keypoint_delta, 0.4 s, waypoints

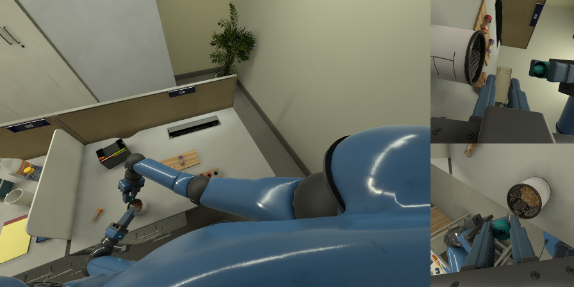R -415 741 187, -37 81 -45, 55 59 59, 26. L -413 804 139, 39 11 92, 9 -99 8, 22. Base. Camera 922, 0 83 56, 100 0 0

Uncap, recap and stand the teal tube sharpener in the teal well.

R500500500504504505496495496 L489493503523520488480480511 B500500500
